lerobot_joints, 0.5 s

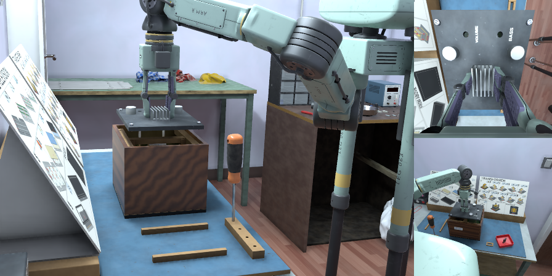R joints -56 115 73 100 62 101 37, 683 -5 230, 0 0 -100, -100 -4 0, 39. Torso joints 611. Base. Camera 868 1120 441, -25 -94 -24, -97 25 4
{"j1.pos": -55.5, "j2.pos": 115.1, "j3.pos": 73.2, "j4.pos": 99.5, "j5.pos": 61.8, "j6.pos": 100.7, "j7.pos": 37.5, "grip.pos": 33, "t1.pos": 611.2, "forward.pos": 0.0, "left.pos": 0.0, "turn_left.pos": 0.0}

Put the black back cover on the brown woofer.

{"j1.pos": -56.0, "j2.pos": 113.2, "j3.pos": 75.1, "j4.pos": 102.3, "j5.pos": 63.7, "j6.pos": 98.3, "j7.pos": 36.7, "grip.pos": 25, "t1.pos": 611.3, "forward.pos": -0.1, "left.pos": 0.2, "turn_left.pos": 0.0}
